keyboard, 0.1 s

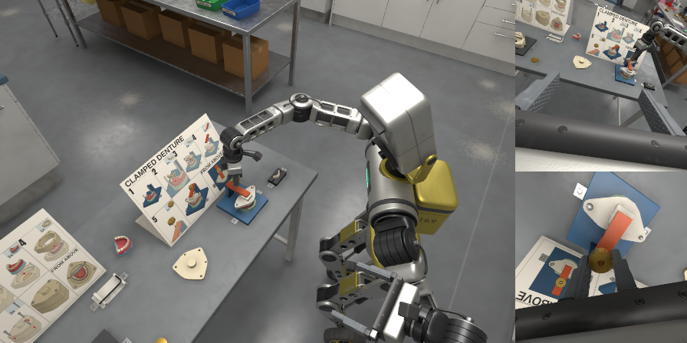R -91 952 760, 0 100 0, 14 0 -99, 29. L 192 699 252, -74 37 56, 57 -10 82, 110. Base. Camera 1087, -1 77 64, 100 1 0

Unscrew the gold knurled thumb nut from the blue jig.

R> d10 f5 w16 e8 x28
